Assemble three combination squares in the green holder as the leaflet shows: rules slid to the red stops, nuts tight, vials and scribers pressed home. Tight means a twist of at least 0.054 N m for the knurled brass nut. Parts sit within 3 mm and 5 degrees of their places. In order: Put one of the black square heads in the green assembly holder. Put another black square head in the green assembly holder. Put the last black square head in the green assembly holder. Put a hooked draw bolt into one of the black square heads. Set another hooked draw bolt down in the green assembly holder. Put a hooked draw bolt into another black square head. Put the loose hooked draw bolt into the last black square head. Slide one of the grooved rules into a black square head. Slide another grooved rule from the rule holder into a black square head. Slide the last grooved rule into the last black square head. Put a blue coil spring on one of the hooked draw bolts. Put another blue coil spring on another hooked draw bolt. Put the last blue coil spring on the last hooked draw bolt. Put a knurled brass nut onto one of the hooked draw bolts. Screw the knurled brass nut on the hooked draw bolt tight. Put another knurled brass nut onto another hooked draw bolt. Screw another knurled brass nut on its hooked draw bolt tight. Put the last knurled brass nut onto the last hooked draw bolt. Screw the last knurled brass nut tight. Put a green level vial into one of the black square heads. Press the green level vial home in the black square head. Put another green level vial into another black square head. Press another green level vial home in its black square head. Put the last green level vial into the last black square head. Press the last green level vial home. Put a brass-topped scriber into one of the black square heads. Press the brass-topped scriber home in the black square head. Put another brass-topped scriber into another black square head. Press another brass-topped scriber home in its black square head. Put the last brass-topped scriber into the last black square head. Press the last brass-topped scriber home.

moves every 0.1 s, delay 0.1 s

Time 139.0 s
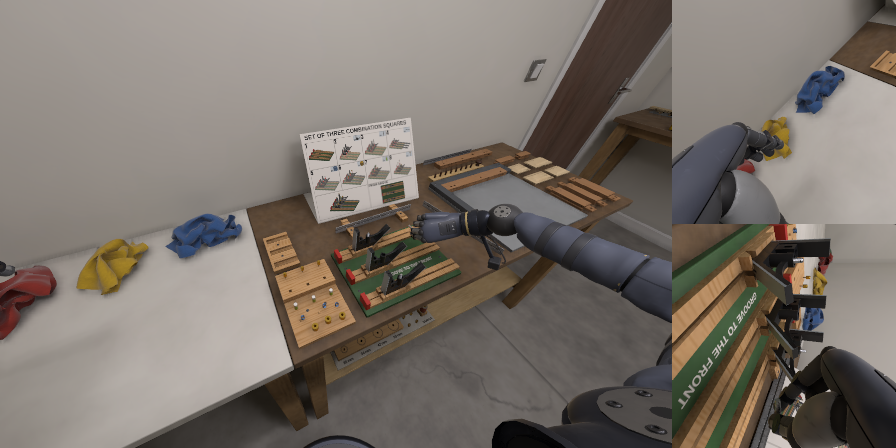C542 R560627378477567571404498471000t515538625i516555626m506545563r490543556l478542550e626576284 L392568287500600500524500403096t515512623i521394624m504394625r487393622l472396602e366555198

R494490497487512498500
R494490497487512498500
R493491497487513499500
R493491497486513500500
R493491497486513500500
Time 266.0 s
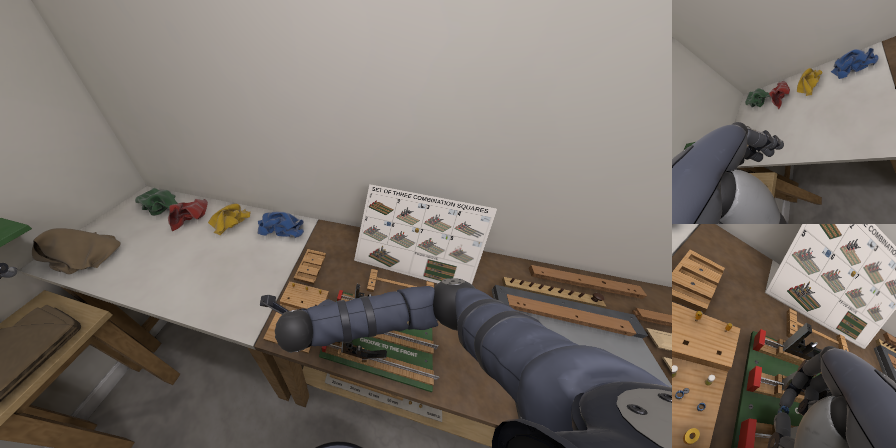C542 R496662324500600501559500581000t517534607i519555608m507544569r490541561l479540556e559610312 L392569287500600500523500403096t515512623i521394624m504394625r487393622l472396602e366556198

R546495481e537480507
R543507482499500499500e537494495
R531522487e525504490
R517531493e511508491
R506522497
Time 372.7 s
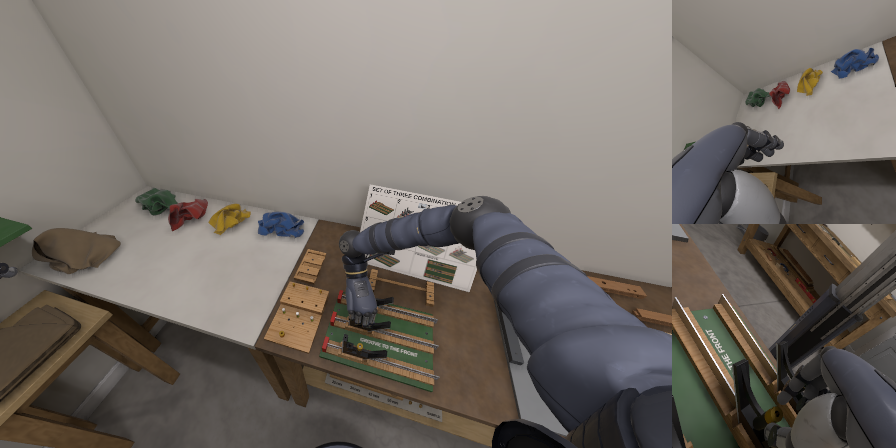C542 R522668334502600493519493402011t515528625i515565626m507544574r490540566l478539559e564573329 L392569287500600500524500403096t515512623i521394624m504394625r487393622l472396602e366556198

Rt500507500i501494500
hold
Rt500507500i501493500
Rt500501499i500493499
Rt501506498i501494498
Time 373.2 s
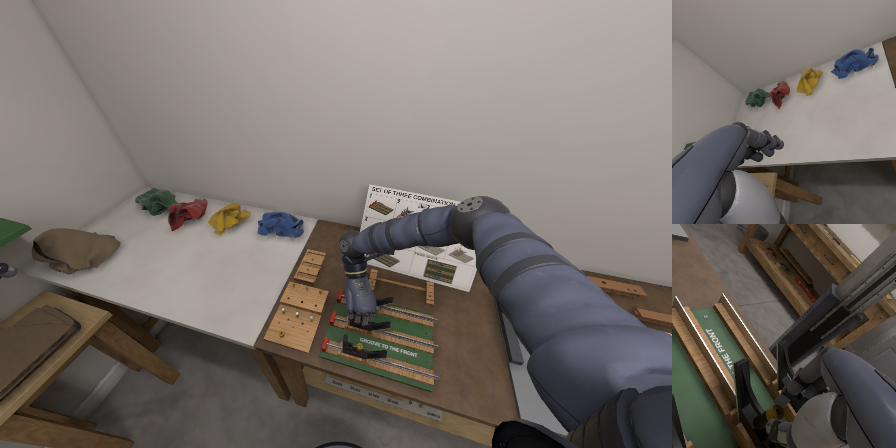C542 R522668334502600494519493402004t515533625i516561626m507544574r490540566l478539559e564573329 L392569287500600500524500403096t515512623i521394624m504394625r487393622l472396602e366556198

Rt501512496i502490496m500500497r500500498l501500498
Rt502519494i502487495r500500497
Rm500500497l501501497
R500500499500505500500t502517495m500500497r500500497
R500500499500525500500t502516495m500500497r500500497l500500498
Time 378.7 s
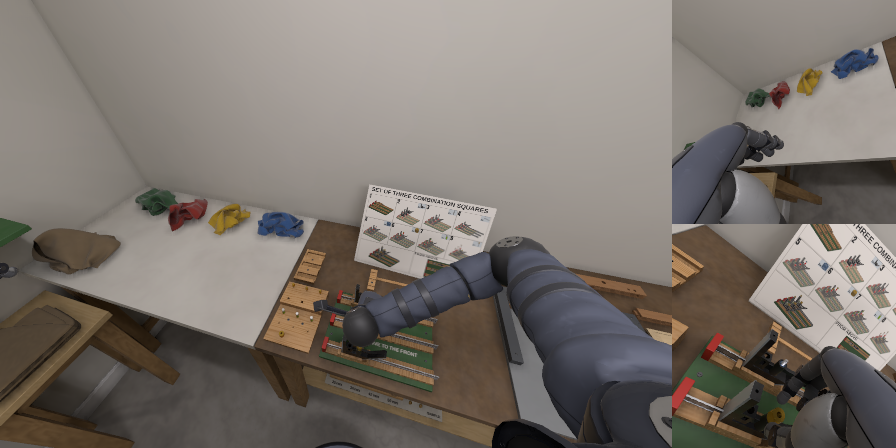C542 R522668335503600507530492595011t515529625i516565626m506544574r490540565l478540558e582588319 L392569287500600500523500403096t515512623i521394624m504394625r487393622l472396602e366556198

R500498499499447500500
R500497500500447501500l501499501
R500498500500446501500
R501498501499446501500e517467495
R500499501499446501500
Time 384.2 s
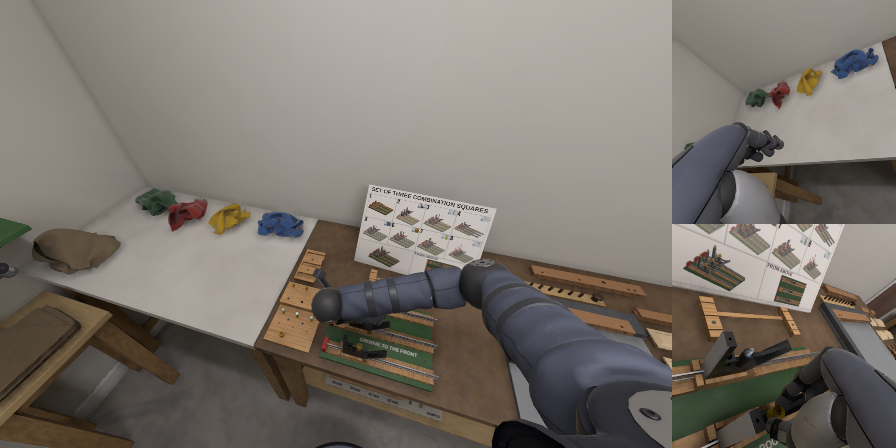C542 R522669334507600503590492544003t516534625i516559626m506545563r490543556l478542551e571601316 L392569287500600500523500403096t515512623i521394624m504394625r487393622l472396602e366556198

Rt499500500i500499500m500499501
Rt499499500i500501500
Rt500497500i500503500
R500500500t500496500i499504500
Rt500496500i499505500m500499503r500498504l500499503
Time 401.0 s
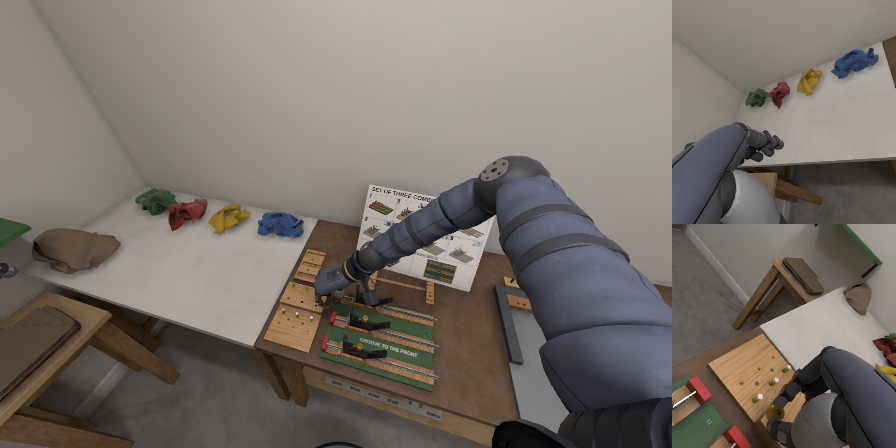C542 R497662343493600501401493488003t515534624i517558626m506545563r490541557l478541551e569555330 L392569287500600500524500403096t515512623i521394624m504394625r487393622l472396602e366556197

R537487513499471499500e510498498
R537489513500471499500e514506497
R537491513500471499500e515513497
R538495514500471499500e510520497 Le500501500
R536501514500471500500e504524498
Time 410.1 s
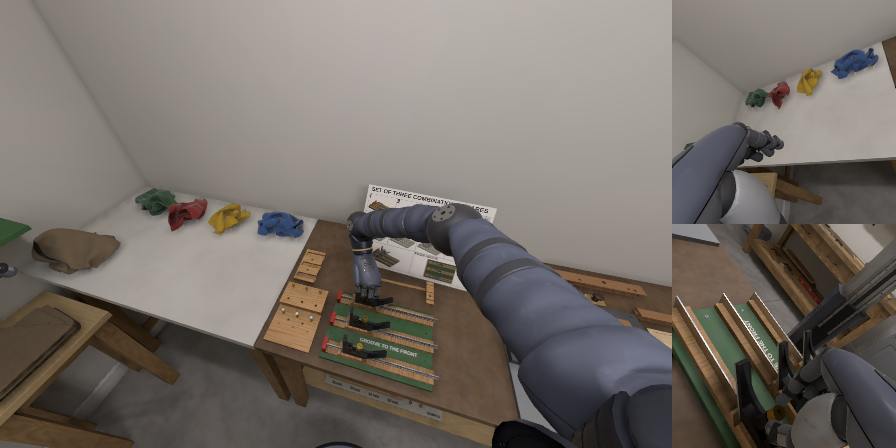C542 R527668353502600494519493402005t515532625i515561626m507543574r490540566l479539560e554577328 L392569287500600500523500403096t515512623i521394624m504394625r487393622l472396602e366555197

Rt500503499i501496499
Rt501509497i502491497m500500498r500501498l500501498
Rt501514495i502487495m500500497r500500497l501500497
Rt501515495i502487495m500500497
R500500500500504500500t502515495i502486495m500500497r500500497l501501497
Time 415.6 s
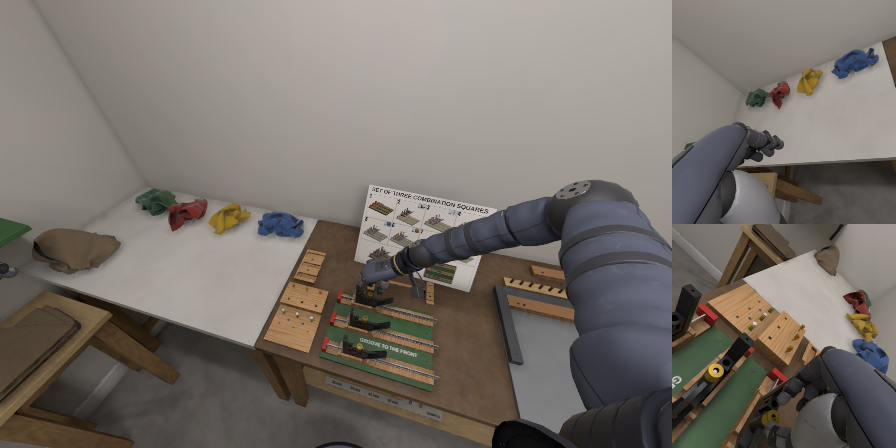C542 R527667354492600502400492505010t515529624i515564625m507543574r490540566l479539560e595560320 L392569287500600500524500403096t515512623i521394624m504394625r487393622l472396602e366556197

R502502500499447499500e475534508
R502502500499447499500
R500503500499447499500
R497502500500446500500
R497501499500446500500e448516507
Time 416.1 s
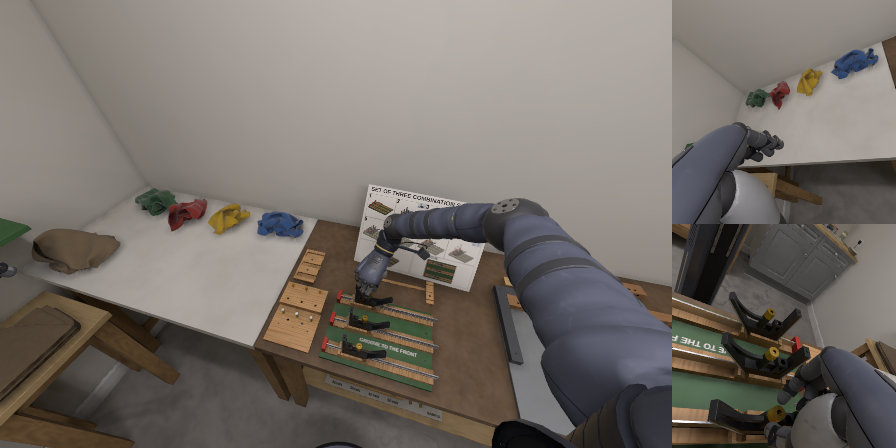C542 R528668354496600495443494418010t515529624i515565625m507543574r490540566l479539560e577572326 L392569287500600500524500403096t515512623i521394624m504394625r487393622l472396602e366556197

R498501499500446499500
R499502499500449499500
R499500500500467500500
R499499500500487500500
R499500500
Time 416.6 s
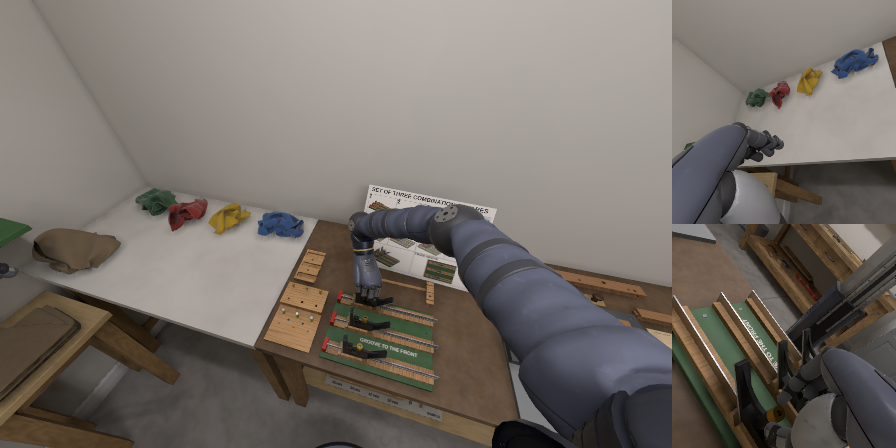C542 R528668354501600494518494402010t515529624i515565625m507543574r490540566l479539560e555577328 L392569287500600500524500403096t515512623i521394624m504394625r487393622l472396602e366556198

hold
Rt500503500i500497500
Rt500505500i501495500
hold
Rt500505500i501495500
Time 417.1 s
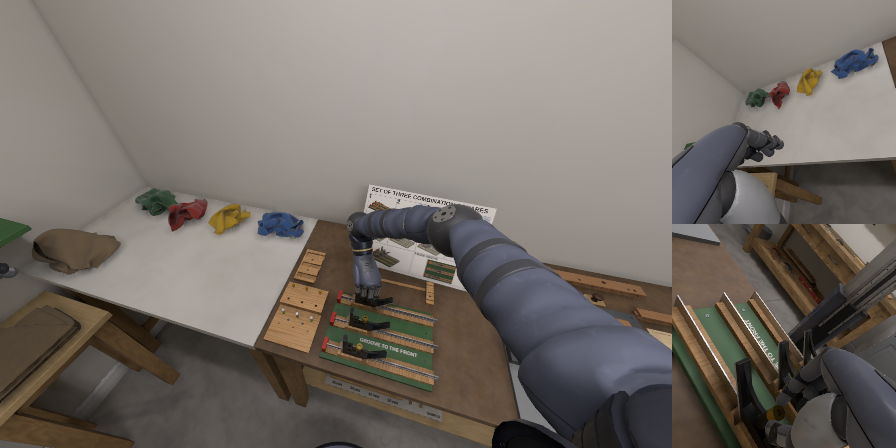C542 R527668354501600494519494402005t515532624i516561626m507543574r490540566l479539560e554577328 L392569287500600500524500403096t515512623i521394624m504394625r487393622l472396602e366556197

Rt499500500i500498500
Rt500505498i500494498m500500499l500500499
Rt501510496i501489496m500500497r500500497l500500497
Rt502515495i502487495l501500497
R500500500500503500500m500500497r500500497
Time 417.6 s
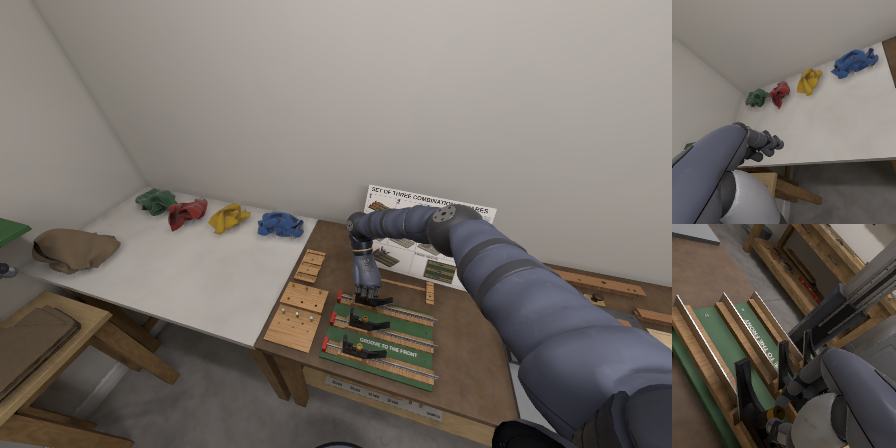C542 R527668353501600494519494402003t515534624i516559625m507543572r490540564l479539558e554577328 L392569287500600500524500403096t515512623i521394624m504394625r487393622l472396602e366556197

R501500500500520500500m500500497r500500497l501501497
R501500500500541500500i502487496m500500497
R501500500500551500500m500500497r500500497
R501500500500553501500m500500497r500500497l500500498
R501500500500554501500
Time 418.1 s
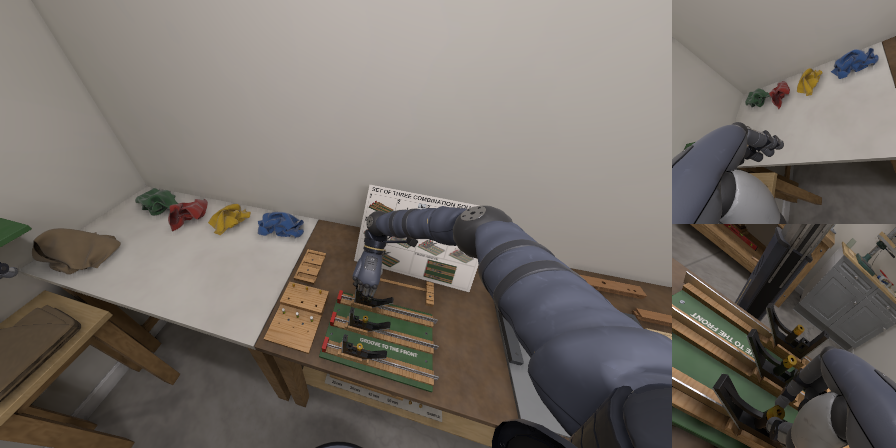C542 R527668353498600494460494409002t515534624i516559625m507544568r490540560l479540555e566577327 L392569287500600500523500403096t515512623i521394624m504394625r487393622l472396602e366556197

R501500499500554501500i502487495m500500497r500501497l500500498e555486486
R500500499500554501500
R500500499500554500500m500500497l500501498
R500500499501554500500
R500500499501554501500m500501498r499501499l500501499
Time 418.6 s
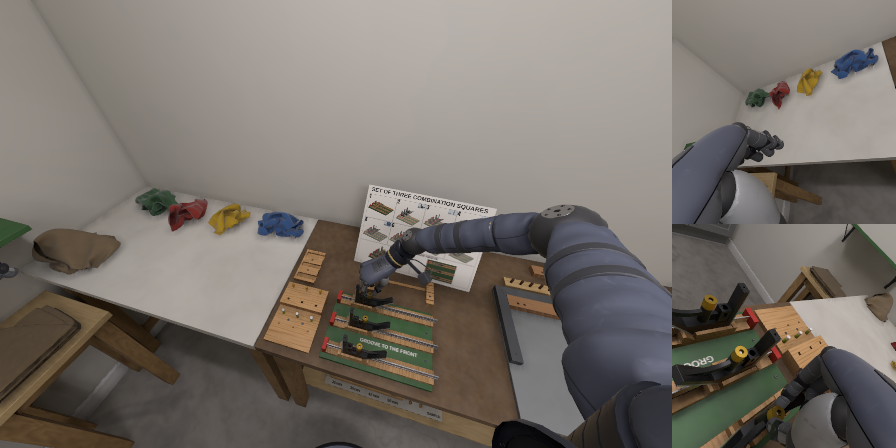C542 R527669354494600499401494486002t515534624i516558625m507544564r491541557l479540552e593571320 L392569287500600500524500403096t515512623i521394624m504394625r487393622l472396602e366556197

R499500499501554501500
R497499499500553501500
R498499501501553501500r500502499l500501500e490491507
R499500501501554500500e499516499
R500501499500554499500e502536494
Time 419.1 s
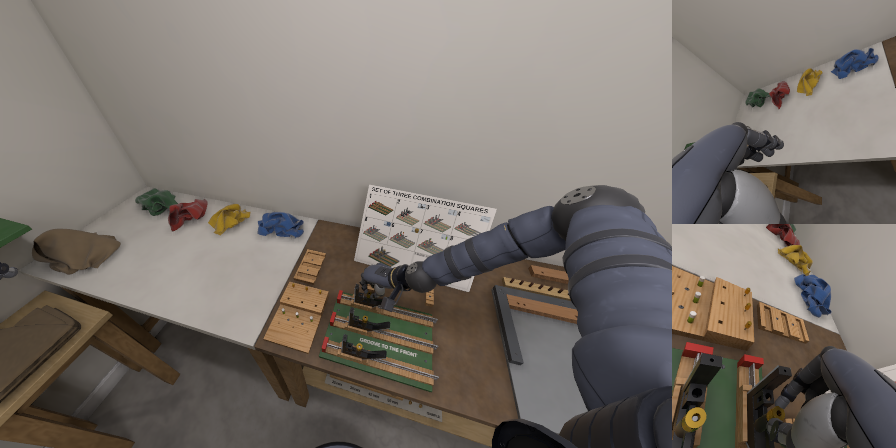C542 R527668354494600506436492576003t515533624i516558625m507545563r490542556l478541551e597561319 L392569287500600500524500403096t515512623i521394624m504394625r487393622l472396602e366556197

R500500499499553499500e496545494
R501500500499553499500
R499501500500553499500e467531509
R498501500500554499500
R498500501500554499500e459525509
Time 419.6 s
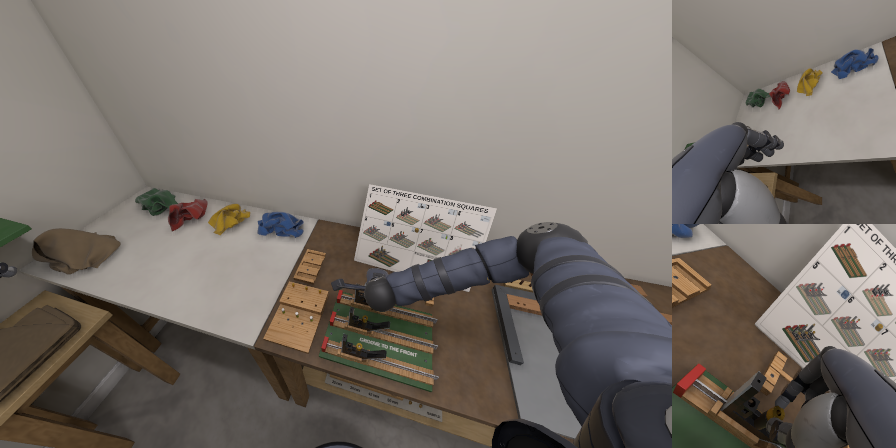C542 R528668354502600507530493595003t515533624i516558625m507545563r490543556l478542551e591580319 L392569287500600500523500403096t515512623i521394624m504394625r487393622l472396602e366556198

R498501500500554499500e458520508
R499501500500551500500
R499500500500533500500e475511502
R499500500500513499500
hold
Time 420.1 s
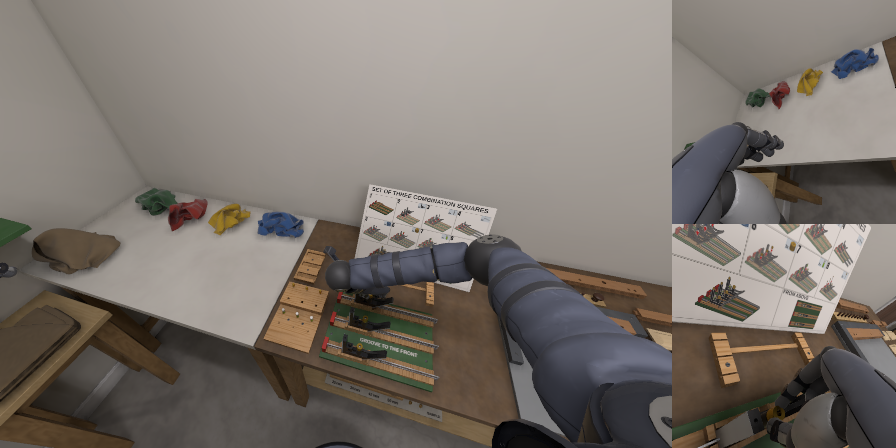C542 R528668353506600504589493544003t515533624i516558625m507545563r490543556l478542551e573590321 L392569287500600500524500403096t515512623i521394624m504394625r487393622l472396602e366556197

hold
Rt502512497i502491497
Rt501504499i501496499
Rt500499500i500501500
Rt500498500i499502500
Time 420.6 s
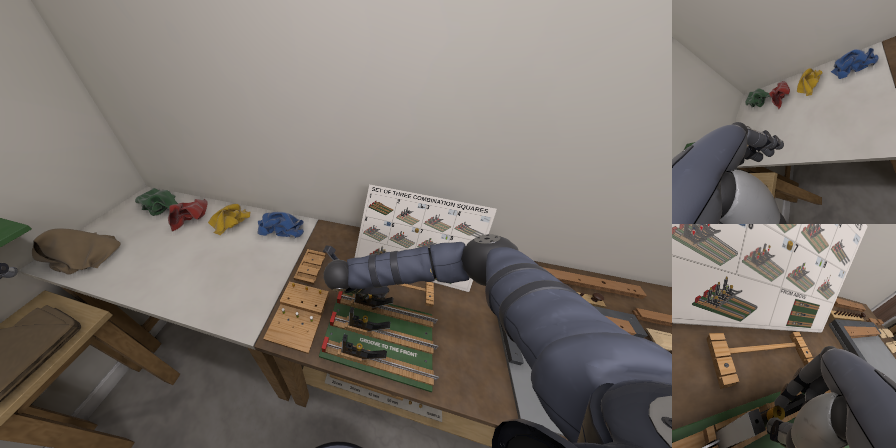C542 R528668353507600504590492544004t515533624i516559625m507545563r490543556l478542551e572590322 L392569287500600500524500403096t515512623i521394624m504394625r487393622l472396602e366556198

Rt500497500i499503500
Rt500497500
hold
Ri500502500m500499505r500498504l501498502
Ri500502500m500499504l501497503
Ri500502500m499499508r500498507l501498505
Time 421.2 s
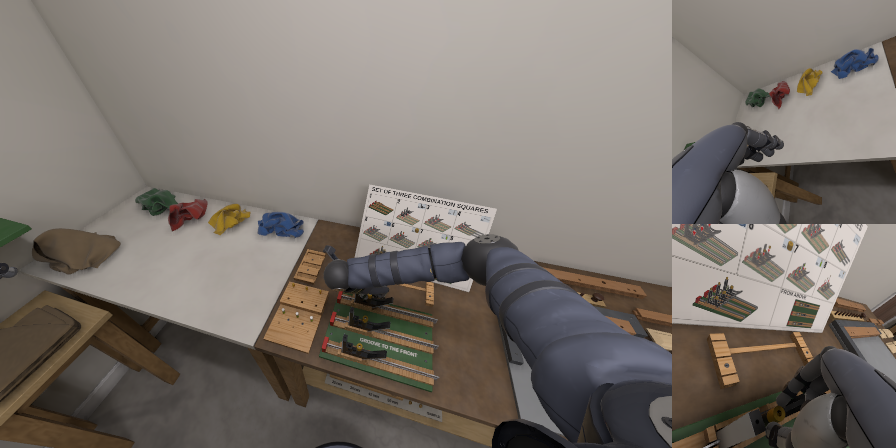C542 R528668353507600504590492544009t514529624i515563625m507544565r490542558l478541552e572590322 L392569287500600500524500403096t515512623i521394624m504394625r487393622l472396602e366556197

R500500500500497500500r500500504l500499504
R500500500500480500500r500500503
R501499500500459500500m500500502r500500502l500500502e527483500
R501498499500448500500m500500502r500500502
R501497499500446500500m500500502r500500502l501500502e538474495
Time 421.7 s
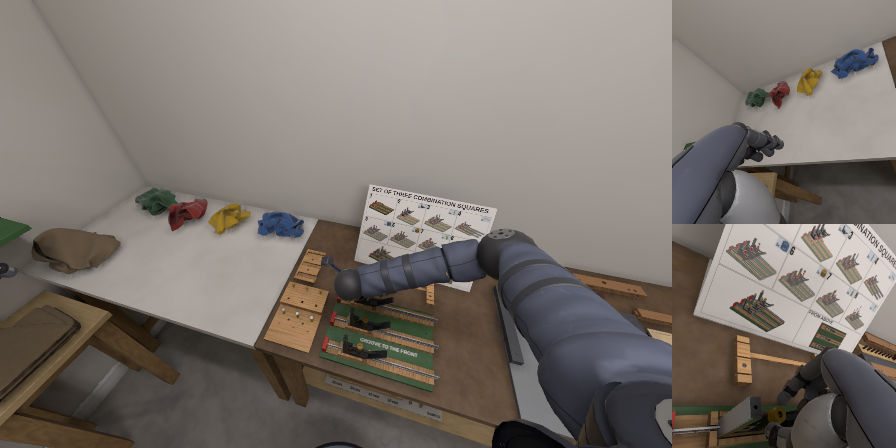C542 R528668354505600506565492576010t514529624i515565626m506543572r490541563l478539557e578586322 L392569287500600500523500403096t515512623i521394624m504394625r487393622l472396602e366555197

R501497500500447501500m500500502r500500502
R500498500499447501500l500500502e539474488
R500498499500446500500m500501501r500499501l500500501
R500498500500446500500
R500498500500446501500
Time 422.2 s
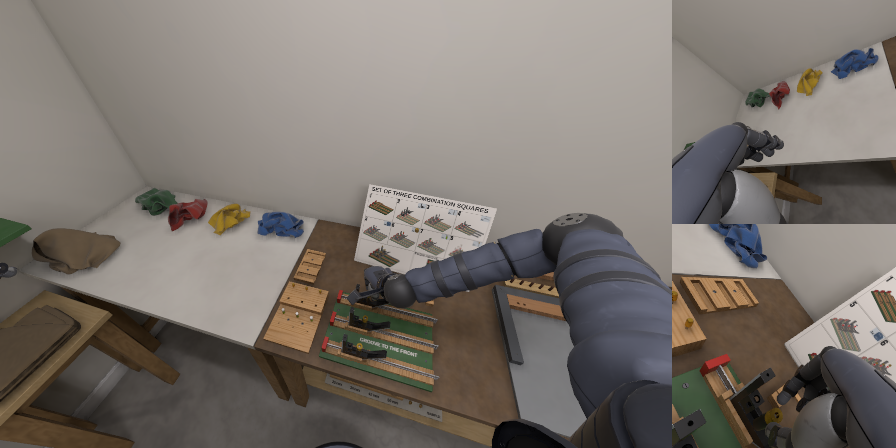C542 R528667353499600507470493595010t514529624i515565626m506543574r490540566l479539560e598573317 L392569287500600500523500403096t515512623i521394624m504394625r487393622l472396602e366556198

R500498501500446501500
R500499502500447501500
R500499503500447501500
R500499503500446500500e473492517
R499500502499446500500e477510512
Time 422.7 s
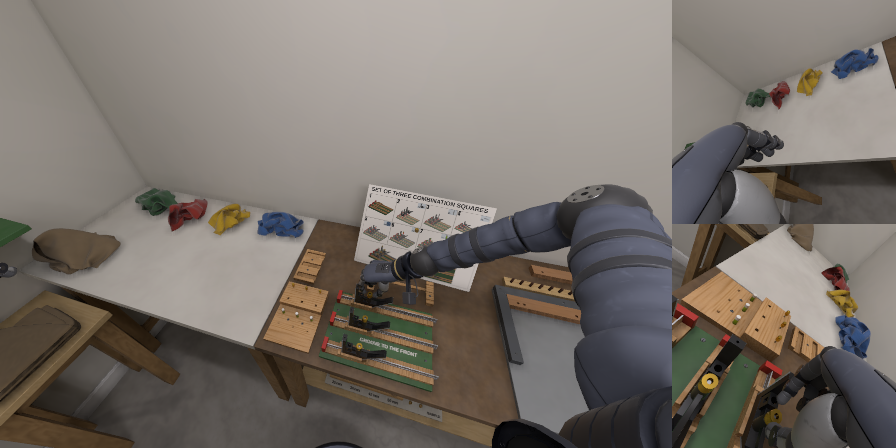C542 R527666354493600503403492525010t514529624i515565626m506544574r490540566l479539560e598561318 L392569287500600500524500403096t515512623i521394624m504394625r487393622l472396602e366556198

R500502500499446499500e479526508
R502502500499447499500
R502502500499447499500e457521514
R499502500499447500500e452523512
R498502500500446499500
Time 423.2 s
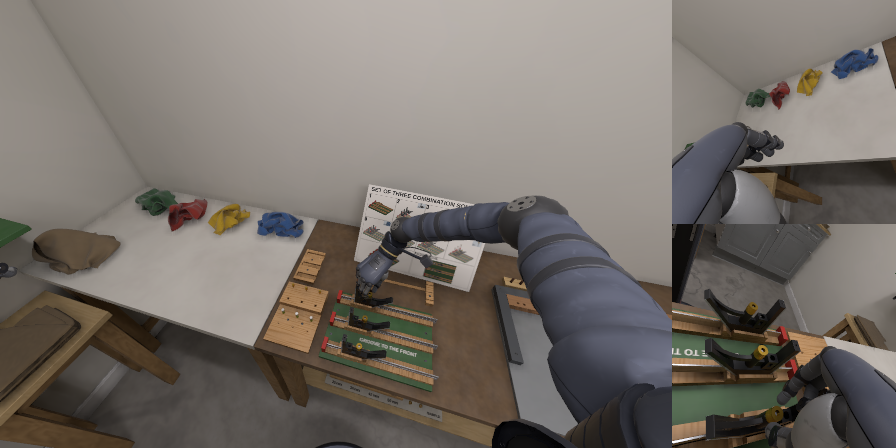C542 R528667354495600496428493431010t514529624i515564625m506544574r490540566l479539560e582570325 L392569287500600500524500403096t515512623i521394624m504394625r487393622l472396602e366556198

R498502499500446499500
R498501499500446499500e451512504
R499501499499449499500
R499501500499467500500
R499500500500487500500
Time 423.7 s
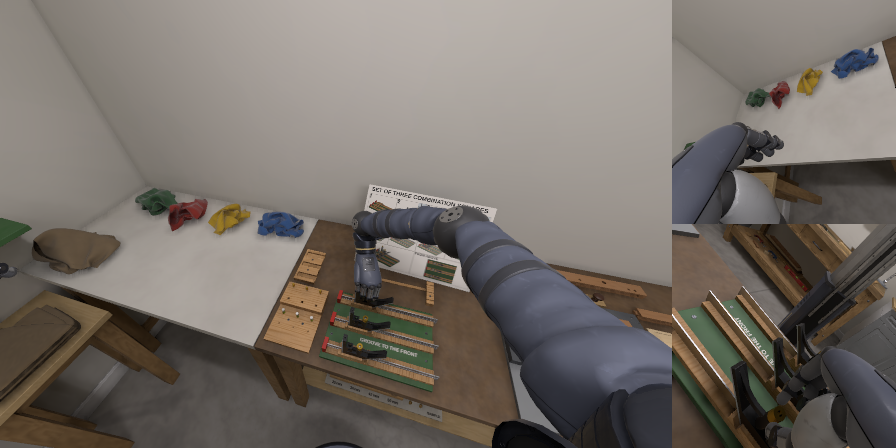C542 R528668353501600493514493401010t514529624i515564625m506544574r490540566l479539560e557578328 L392569287500600500524500403096t515512623i521394624m504394625r487393622l472396602e366556198

hold
hold
Rt501503500i500497500
Rt500505500i500495500
Ri500495500
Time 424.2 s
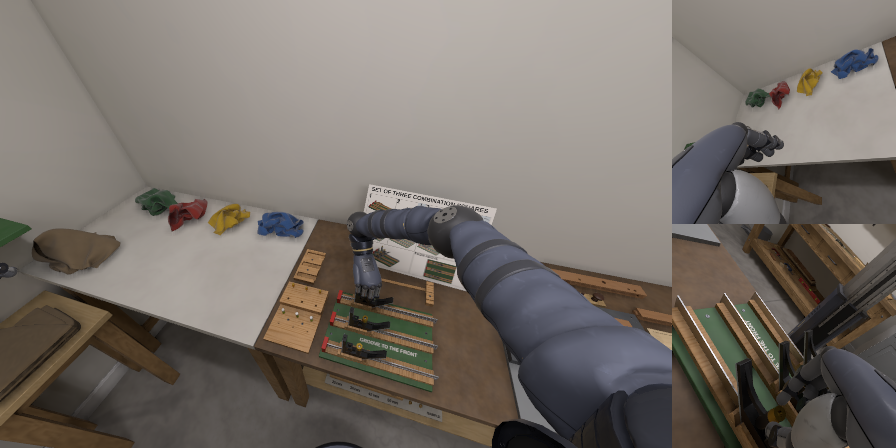C542 R528668353501600494519493402008t515530624i515563626m506544574r490540566l479539560e554578328 L392569287500600500523500403096t515512623i521394624m504394625r487393622l472396602e366556198

Rt500504500i500495500
Rt500502499i500497499
Rt501507498i501492497m500500498r500500499l500500499
Rt501512496i502487495m500500497r500500497l501500497
Rt502514495i503487495
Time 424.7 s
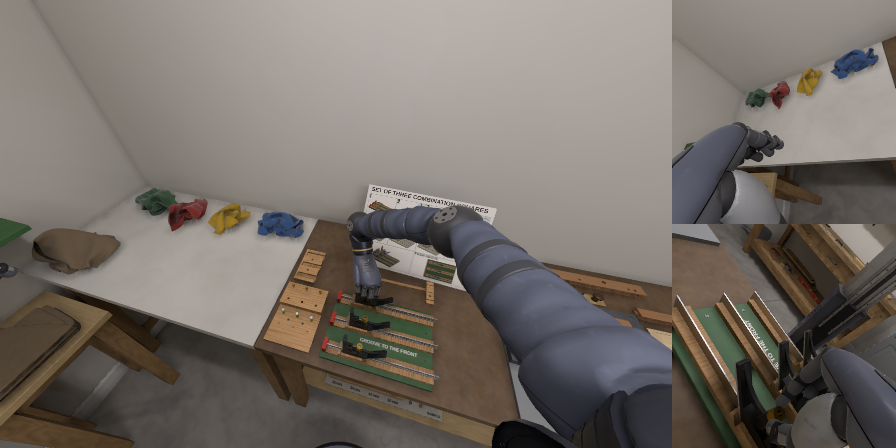C542 R528668353501600494519493402004t515532624i516559625m506544573r490540565l479539559e554578328 L392569287500600500523500403096t515512623i521394624m504394625r487393622l472396602e366556198

R500500500500502500500t502515496i502487496m500500497r500500497l501501497
R500500500500520500500t501512497i501489497m500500497r500500497l501500497
R500500500500541500500t501507498i500494498m500500497r500500497
R501501500500552500500t501505498i501494498m500500497r500500497l500500498
R501500500500554501500m500500497l500501498
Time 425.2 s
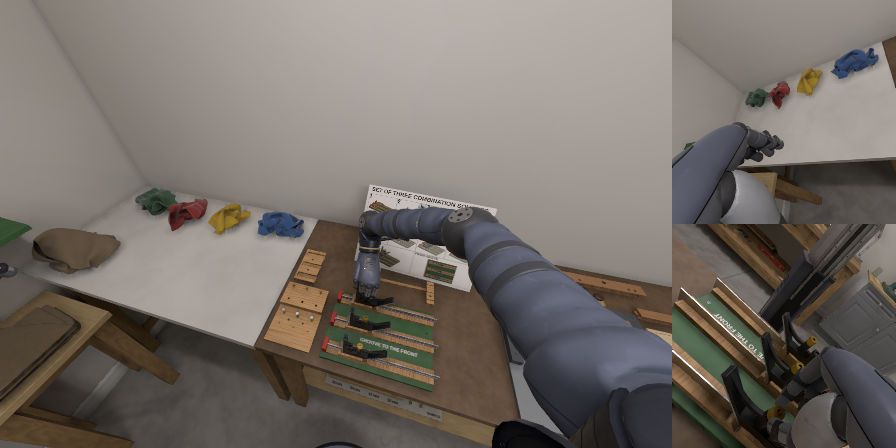C542 R528668354499600494479494402003t514534624i516559625m506544569r491540561l480539555e561578328 L392569287500600500523500403096t515512623i521394624m504394625r487393622l472396602e366556198

R501500500500554501500t502507498i501493498m500500497r500501498
R501500500500554501500t502509498i501492498m500500497
R500500499501554500500t502511497i501490497m500500497r499501498l500501499e553486482
R500499499501553500500t502512497i501489496l500501499
R500500499500553501500t502513496i502489496m500501498r499501498l500501499
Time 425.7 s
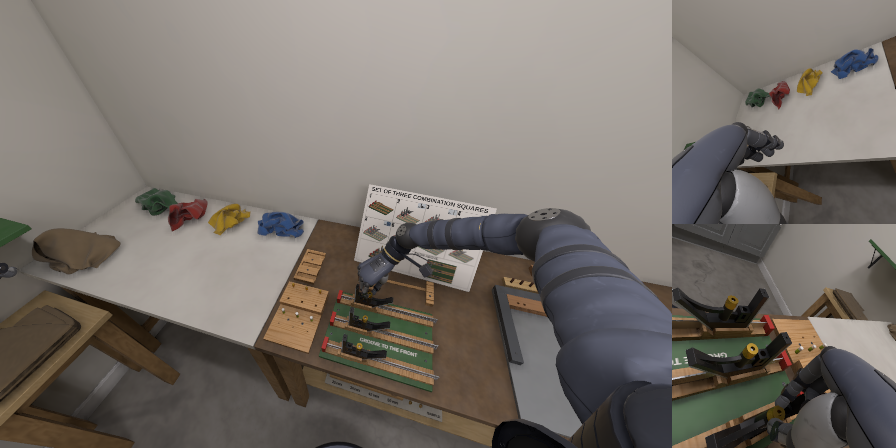C542 R527668354495600498406494466003t514533624i516558625m506544564r490541558l479541552e590574321 L392569287500600500524500403096t515512623i521394624m504394625r487393622l472396602e366556198

R500500500500554501500t503514496i502488496l500501499
R499500500501553501500r500501499
R498500499501552501500r500502499
R498499500500552501500e476478516
R499499502501553500500e486501508
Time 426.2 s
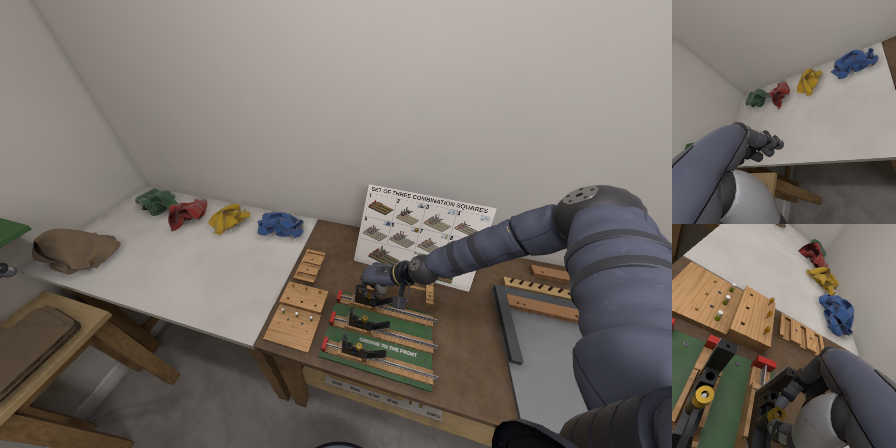C542 R527668353493600504421492560003t514533624i516558625m506545563r490542556l478542551e597561319 L392569287500600500523500403096t515512623i521394624m504394625r487393622l472396602e366556198

R500501501500553498500e498526499
R501501500500553498500e499542495
R501500500500554499500t505515496
R500501500500554500500
R498501501500554499500
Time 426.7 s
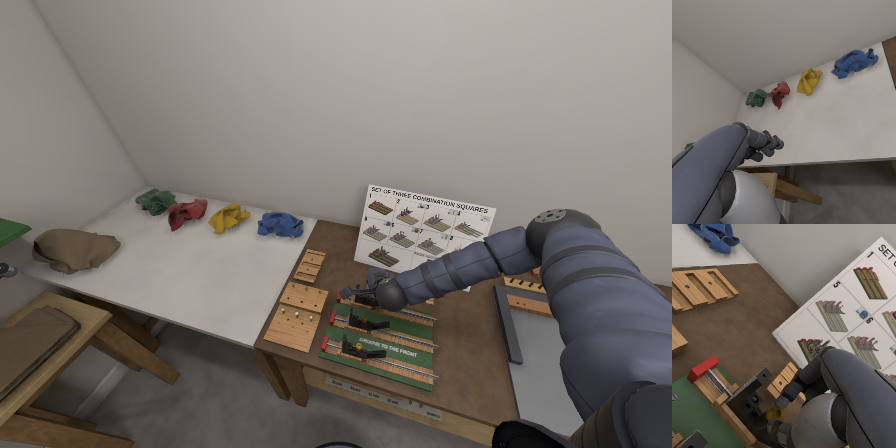C542 R528668354500600508509493599003t515534624i516558625m506545563r490543556l478542551e592573320 L392569287500600500523500403096t515512623i521394624m504394625r487393622l472396602e365556198

R498501501500554499500e461526508
R498501500500553500500
R499501500500552500500e462517505
R499501500499536500500
R499500501499514499500
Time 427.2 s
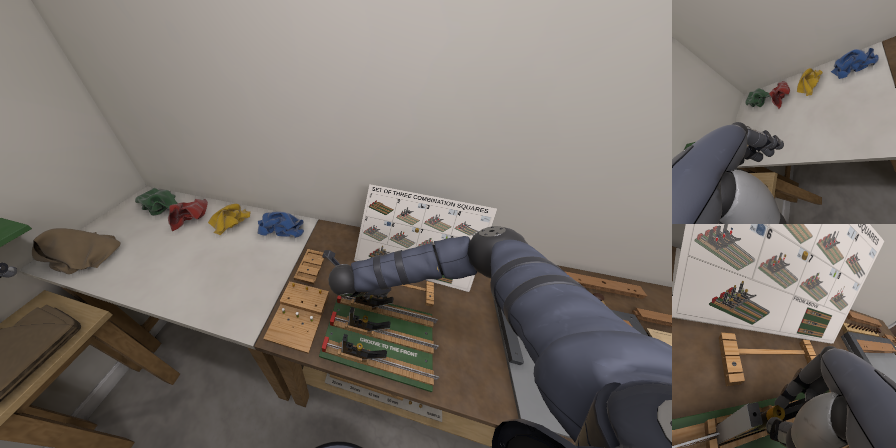C542 R528668353506600504587493549003t515534624i516559625m506545563r490543556l478542551e574586323 L392569287500600500523500403096t515512623i521394624m504394625r487393622l472396602e366556198

hold
R500500500500500500500
Rt503511496i502489496
Rt501505499i500496499
Rt500499500i500501500
Rt500498500i500502500
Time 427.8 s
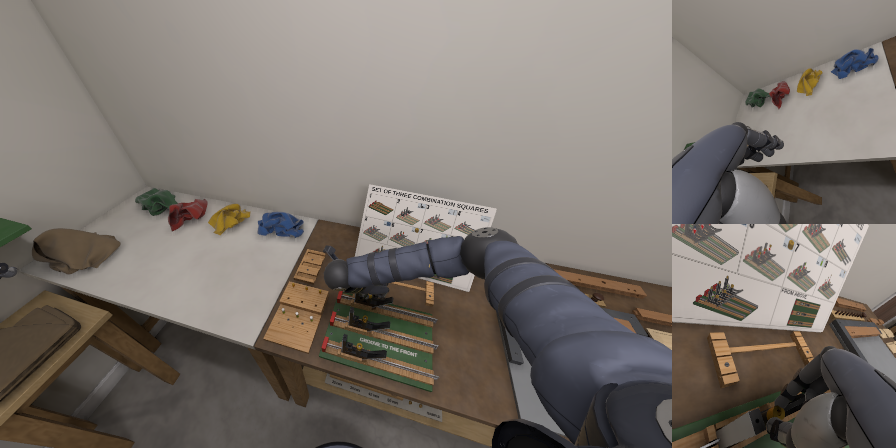C542 R528668353506600503590493544004t515533624i516559626m507545563r490543556l478542551e571587323 L392569287500600500524500403096t515512623i521394624m504394625r487393622l472396602e366556198

Rt501497500i500503500
Rt500496500i499504500
Rt500497500
Rm500498503r500498503l500498502
Rm500499504r500497504l500499503
Rm500499507r500498506l501498506
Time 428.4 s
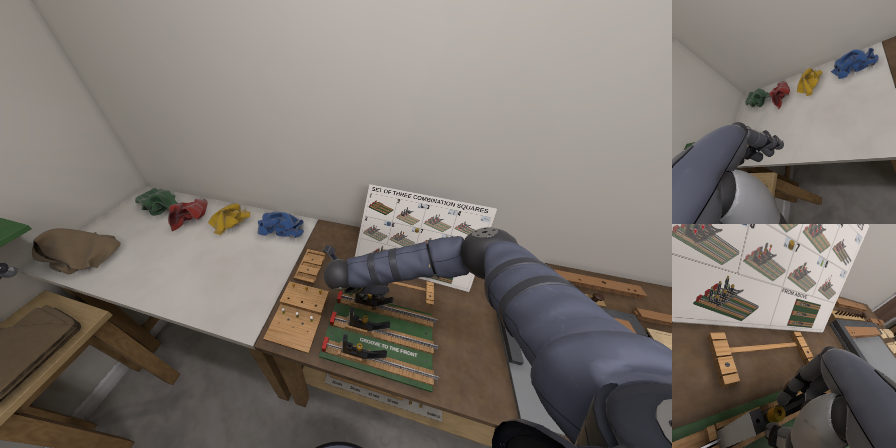C542 R528668353506600503590493544010t515529624i515564626m507544564r490542558l478541552e571587323 L392569287500600500524500403096t515512623i521394624m504394625r487393622l472396602e366556198

R500500500500499500500
R500499500500483500500r500500503l500500503
R501498500501463500500m500500502r500500502l500500502e522483501
R502498500501453500500m500500502r500500502l500500502
R501498499500451500500m500500502r500500502
